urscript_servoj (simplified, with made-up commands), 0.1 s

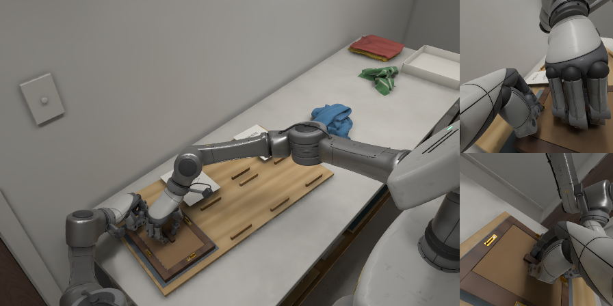R joints 71 22 -70 58 -79 54 134, 654 103 787, 0 -1 -100, 10 100 -1, 16, tips 16 34 133, 24 65 134, 6 67 134, -11 70 132. L joints 66 40 -86 49 -15 49 102, 747 106 789, -12 -45 -88, -50 80 -34, 0, tips 22 -48 87, 19 -48 133, 7 -47 80, -11 -44 71. Torso joints 622. Base. Camera 39 442 1677, 54 -53 -65, -71 -70 -2
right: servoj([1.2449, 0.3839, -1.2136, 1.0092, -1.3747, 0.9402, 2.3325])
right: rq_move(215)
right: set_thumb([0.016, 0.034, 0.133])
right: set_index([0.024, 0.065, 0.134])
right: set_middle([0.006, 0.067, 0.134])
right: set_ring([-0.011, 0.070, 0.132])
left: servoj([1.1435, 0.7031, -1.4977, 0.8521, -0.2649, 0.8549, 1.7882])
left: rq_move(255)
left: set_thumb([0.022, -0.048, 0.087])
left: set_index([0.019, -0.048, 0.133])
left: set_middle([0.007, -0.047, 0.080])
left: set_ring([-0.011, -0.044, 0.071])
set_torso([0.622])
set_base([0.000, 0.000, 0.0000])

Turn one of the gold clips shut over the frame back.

right: servoj([1.2219, 0.3737, -1.2167, 0.9923, -1.3781, 0.9256, 2.3052])
right: rq_move(252)
right: set_thumb([0.016, 0.039, 0.132])
right: set_middle([0.007, 0.068, 0.134])
left: servoj([1.1475, 0.6897, -1.5005, 0.8508, -0.2659, 0.8488, 1.7961])
left: set_thumb([0.023, -0.048, 0.087])
left: set_middle([0.007, -0.047, 0.081])
left: set_ring([-0.011, -0.043, 0.071])
set_torso([0.620])
